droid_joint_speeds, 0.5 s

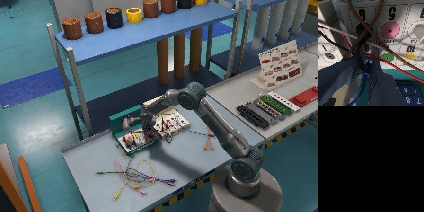R joints -19 45 90 -36 27 71, 712 158 70, 42 -15 -90, 37 93 2, 11. Torso joints 204. Base. Camera -483 817 1347, 65 -42 -63, -57 -82 -3

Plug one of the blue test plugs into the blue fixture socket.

[0.00, 0.01, 0.00, -0.02, -0.01, 0.02, 1.00, 0.000, 0.000, 0.000, 0.000]
